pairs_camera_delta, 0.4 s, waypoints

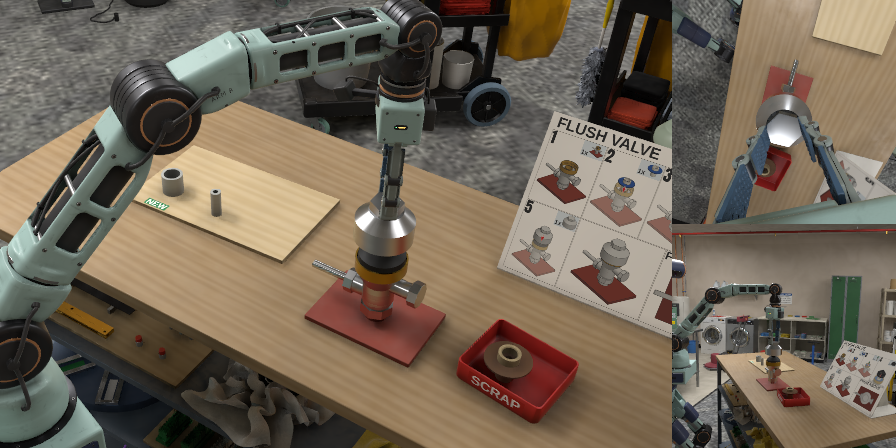R 80 -43 1306, -6 78 62, 1 -62 78, 46. Base. Camera 1038, 5 -78 -62

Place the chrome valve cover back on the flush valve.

position x=-2 y=+27 z=+20 rotation rx=+0.1 ry=-1.6 rz=-1.2 grip=-12
